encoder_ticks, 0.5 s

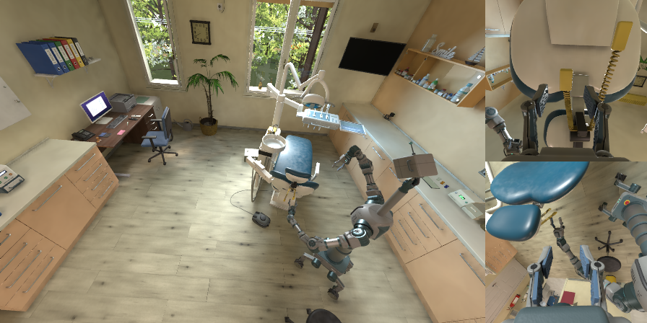R joints 127 40 -72 88 -62 105 -48, 443 -154 1347, 23 32 -92, -90 -28 -32, 45. L joints 49 39 -65 74 -11 37 -114, 612 99 896, 42 -91 0, 91 42 0, 58. Torso joints 348. Base. Camera 335 1307 2419, 48 -56 -68, -73 -69 6
3492,2499,1230,3046,1339,3239,1505,45,2601,2494,1314,2886,1919,2470,756,58,348,0,0,2048

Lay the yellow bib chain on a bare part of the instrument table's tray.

3492,2499,1230,3047,1339,3239,1505,45,2619,2446,1306,2856,1903,2450,764,58,348,0,0,2048
